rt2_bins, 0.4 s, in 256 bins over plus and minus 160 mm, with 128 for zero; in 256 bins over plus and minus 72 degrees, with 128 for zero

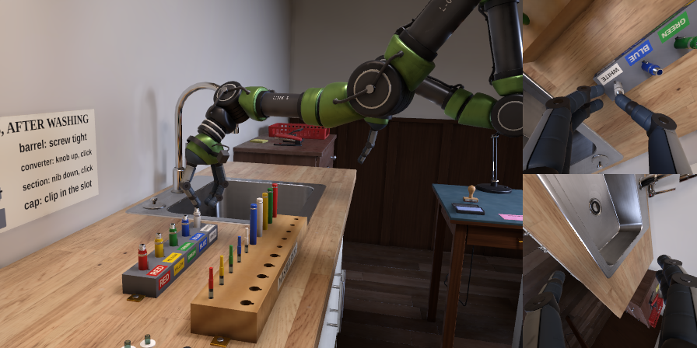R 390 -339 201, 67 -27 -69, 64 -27 72, 126, tips 0 -75 146, 12 74 147, -12 74 147. L 664 106 96, 3 2 -100, 64 77 3, 15, tips 0 16 144, 12 -16 147, -12 -16 146. Base. Camera 260 1032 365, 27 -94 -20, -96 -28 2

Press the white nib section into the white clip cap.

0 130 128 127 128 128 128 0 128 128 128 128 128 128 128 128 128 126 136 143 128 128 128 255 128 108 116 128 144 121 128 145 120 128 128 128
